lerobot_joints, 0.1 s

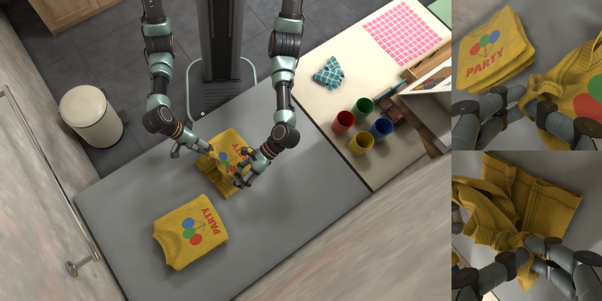R joints 24 -2 83 33 -95 124, 579 -91 85, 15 57 -81, -40 -71 -58, 0, tips 0 -5 142, 12 6 144, -12 8 145. L joints 36 -8 55 40 -62 -14, 699 5 84, 43 -68 -60, -86 -10 -50, 0, tips 0 5 142, 12 -8 145, -12 -8 145. Torso joints 722. Base. Camera 975 -55 1197, -33 3 -94, 6 100 1
{"right_j1.pos": 24.4, "right_j2.pos": -1.9, "right_j3.pos": 82.8, "right_j4.pos": 33.1, "right_j5.pos": -95.0, "right_j6.pos": 123.6, "right_grip.pos": 0, "right_thumb_x.pos": 0.0, "right_thumb_y.pos": -5.4, "right_thumb_z.pos": 141.5, "right_index_x.pos": 11.5, "right_index_y.pos": 6.5, "right_index_z.pos": 144.2, "right_middle_x.pos": -11.5, "right_middle_y.pos": 8.1, "right_middle_z.pos": 144.7, "left_j1.pos": 36.1, "left_j2.pos": -8.1, "left_j3.pos": 54.5, "left_j4.pos": 39.9, "left_j5.pos": -61.8, "left_j6.pos": -13.6, "left_grip.pos": 0, "left_thumb_x.pos": 0.0, "left_thumb_y.pos": 5.2, "left_thumb_z.pos": 142.0, "left_index_x.pos": 11.5, "left_index_y.pos": -8.5, "left_index_z.pos": 145.2, "left_middle_x.pos": -11.5, "left_middle_y.pos": -8.3, "left_middle_z.pos": 145.2, "t1.pos": 721.7, "forward.pos": 0.0, "left.pos": 0.0, "turn_left.pos": 0.0}

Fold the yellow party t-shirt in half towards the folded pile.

{"right_j1.pos": 24.1, "right_j2.pos": -1.8, "right_j3.pos": 82.7, "right_j4.pos": 32.1, "right_j5.pos": -94.3, "right_j6.pos": 125.9, "right_grip.pos": 0, "right_thumb_x.pos": 0.0, "right_thumb_y.pos": 9.4, "right_thumb_z.pos": 133.2, "right_index_x.pos": 11.5, "right_index_y.pos": -7.4, "right_index_z.pos": 137.2, "right_middle_x.pos": -11.5, "right_middle_y.pos": -6.0, "right_middle_z.pos": 137.8, "left_j1.pos": 37.0, "left_j2.pos": -8.4, "left_j3.pos": 52.4, "left_j4.pos": 39.5, "left_j5.pos": -61.0, "left_j6.pos": -10.6, "left_grip.pos": 0, "left_thumb_x.pos": 0.0, "left_thumb_y.pos": -11.3, "left_thumb_z.pos": 132.4, "left_index_x.pos": 11.5, "left_index_y.pos": 7.4, "left_index_z.pos": 137.3, "left_middle_x.pos": -11.5, "left_middle_y.pos": 7.5, "left_middle_z.pos": 137.3, "t1.pos": 721.7, "forward.pos": 0.0, "left.pos": 0.1, "turn_left.pos": 0.0}
